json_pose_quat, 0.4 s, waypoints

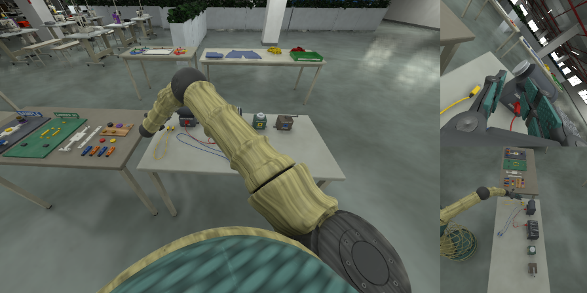R 1073 -158 1007, 77 -57 -29, -38 -77 51, 37. Base. Head -30 45. Camera 121 -42 1611, 61 -35 -71, -50 -87 0
{"arm": {"position": [1.073, -0.158, 1.007], "rotation": [0.337, 0.802, -0.028, 0.493], "gripper": 0.037}, "base": [0.000, 0.000, 0.000], "head": [-0.524, 0.788]}

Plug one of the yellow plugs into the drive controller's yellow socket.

{"arm": {"position": [1.124, -0.156, 0.925], "rotation": [0.168, 0.813, -0.208, 0.517]}, "head": [-0.522, 0.789]}
